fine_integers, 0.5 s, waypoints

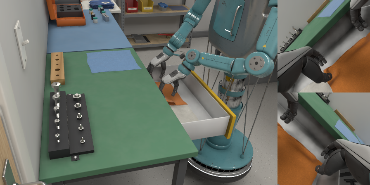R 425 -96 741, 0 0 -100, 100 0 0, 37, tips 15 21 124, 21 73 126, 4 73 125. L 426 90 742, 0 0 -100, -100 0 0, 37, tips 15 -21 124, 21 -73 125, 4 -73 125. Base. Camera 870 1096 1430, -24 -81 -53, -97 26 4
42508,-9563,74142,22170,22202,-7,3709,1539,2077,12433,2117,7321,12571,382,7251,12546,42591,8994,74159,-22224,22204,2,3690,1528,-2078,12420,2132,-7270,12532,438,-7266,12501,0,0,0

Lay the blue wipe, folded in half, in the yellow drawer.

40413,-9590,83194,22178,22205,-20,3744,1554,2049,12435,2112,7255,12568,388,7171,12539,40509,9041,83277,-22224,22204,12,3665,1521,-2052,12421,2128,-7277,12529,443,-7195,12494,2,8,0
